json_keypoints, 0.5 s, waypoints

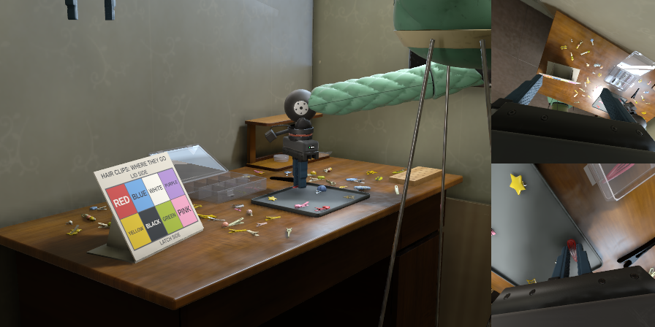R 566 -489 27, 0 0 -100, 81 -59 0, 14. L 850 -7 470, 0 0 -100, 0 -100 0, 110. Base. Camera -112 1153 450, 45 -87 -20, -89 -46 0
{"right": {"points": [566.3, -488.9, 147.2, 552.5, -479.0, 27.2, 579.8, -498.7, 27.2]}, "left": {"points": [849.8, -6.8, 590.1, 849.6, -71.5, 469.9, 849.6, 58.5, 470.3]}, "base": [0.0, 0.0, 0.000]}

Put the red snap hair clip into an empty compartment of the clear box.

{"right": {"points": [632.0, -444.2, 183.9, 622.7, -431.3, 63.9, 641.1, -457.2, 63.9]}, "left": {"points": [849.5, -6.8, 590.2, 849.6, -71.4, 469.9, 849.5, 58.6, 470.4]}, "base": [0.4, 0.4, 0.000]}
